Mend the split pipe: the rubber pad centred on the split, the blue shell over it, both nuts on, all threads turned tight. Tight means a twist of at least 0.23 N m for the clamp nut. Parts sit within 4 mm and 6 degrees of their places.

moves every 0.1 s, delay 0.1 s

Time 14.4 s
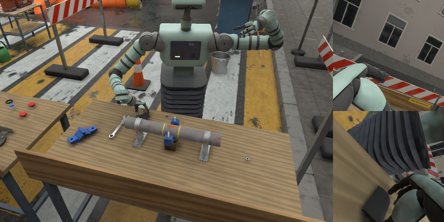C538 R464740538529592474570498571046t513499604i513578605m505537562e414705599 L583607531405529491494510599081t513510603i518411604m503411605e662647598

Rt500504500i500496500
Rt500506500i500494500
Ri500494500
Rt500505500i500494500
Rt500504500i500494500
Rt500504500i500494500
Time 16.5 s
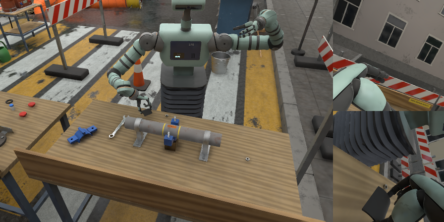C538 R470724529522592469583498555034t513506604i512570605m505537560e414701591 L583607531405529491494510599081t513510603i518411604m503411605e662647598

R527466462499519499500
R529468461499520499500
R530469459499520500500
R530471459499519500500e526489461
R530473458499519499500e530489463
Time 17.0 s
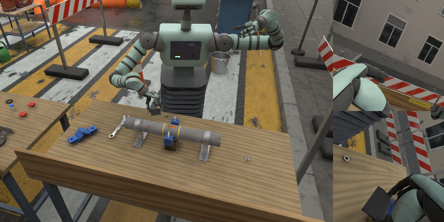C538 R483708509511593464597499526034t513506604i512570605m505537560e422695570 L583607531405529491494510599081t513510603i518411604m503411605e662647598

R531476457499519499500e532487464
R530482458499518500500e534487468
R528488461499517500500e535489473
R523498468499515500500
R517508476499512500500
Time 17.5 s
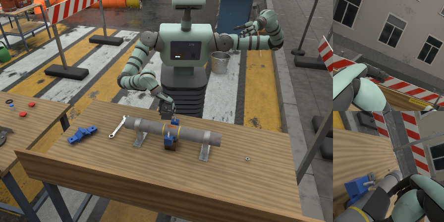C538 R501696483497593462599498488034t513506604i512570605m505537560e439688551 L584607530405529491493510599081t513510603i518411604m503411605e662647598

R510512486499509500500
R503513495499506500500
R500508500
R499502501
hold
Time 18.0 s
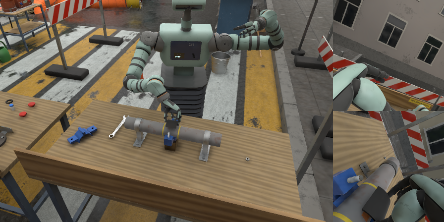C538 R506701476492592463596498474034t513506604i512570605m505537560e446689549 L584607531405528491494510599081t513510603i518411604m503411605e662647598

hold
hold
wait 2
R498498501
hold
hold
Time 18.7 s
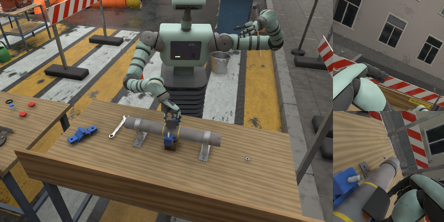C538 R506701476492592462596498474034t513506604i512570605m505537560e446689549 L584607531405528491494510599081t513510603i518411604m503411605e662647598

hold
R499501501
R499504502
R499506502
R499507501
R499506501
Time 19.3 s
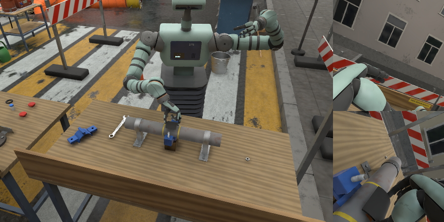C538 R506703476492592462597498474034t513506604i512570605m505537560e446690550 L584607531405528491494510599081t513510603i518411604m503411605e662647598

R499504501
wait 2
Rt500502500
Rt500501500i500499500
Rt500499500i500501500
Rt500498500i500502500
